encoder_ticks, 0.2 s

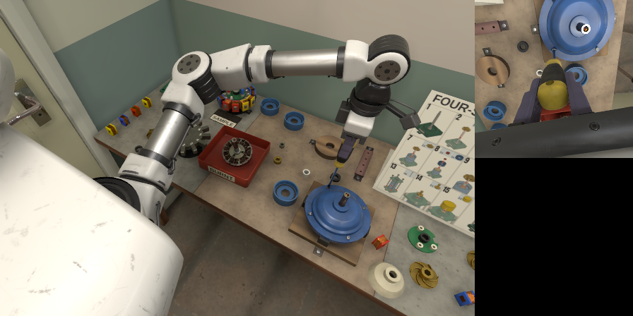R joints -17 106 76 91 74 103 7, 687 -261 1027, -1 0 -100, -100 -10 1, 30. Torso joints 575. Base. Camera 199 -266 1499, 54 34 -77, 53 -85 -1
1850,3248,2916,3083,2884,3223,2127,30,575,0,0,2048

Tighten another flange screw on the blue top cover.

1854,3243,2918,3078,2892,3224,2472,20,574,0,0,2048
